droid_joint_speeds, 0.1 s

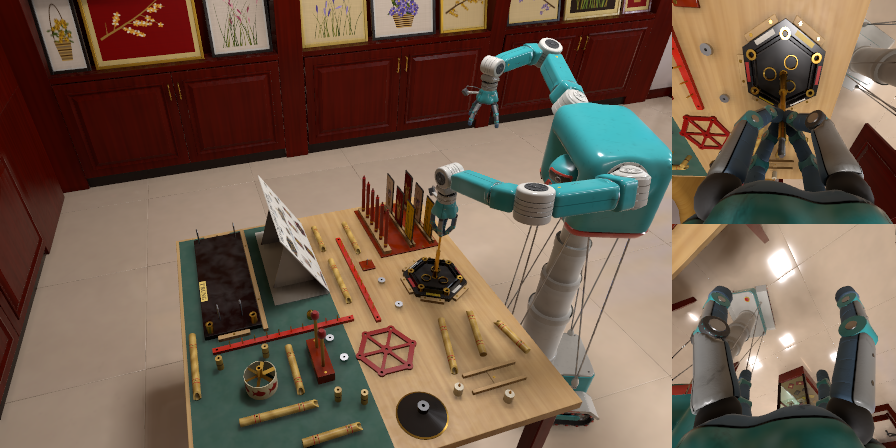R joints 111 106 -99 128 -69 88 4, 312 -406 347, 0 0 -100, -81 -58 0, 126, tips 0 -73 123, 72 0 123, 0 72 123, -72 0 123. L joints 87 46 -85 85 -84 79 -55, 513 185 210, 0 0 -100, -34 -94 0, 0, tips 0 6 122, 8 0 123, 0 -8 123, -6 0 123. Torso joints 524. Base. Camera 729 1470 1178, 8 -80 -59, -100 -9 -2

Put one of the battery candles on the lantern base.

[0.00, 0.00, 0.00, 0.00, 0.00, 0.00, 0.00, 0.00, 0.000, 0.000, 0.000, 0.000, 0.000, 0.000, 0.000, 0.000, 0.000, 0.000, 0.000, 0.000, -0.06, -0.02, 0.09, -0.02, -0.05, 0.09, -2.21, 1.00, 0.000, 0.000, 0.000, 0.000, 0.000, 0.000, 0.000, 0.000, 0.000, 0.000, 0.000, 0.000, 0.000, 0.000, 0.000, 0.00]
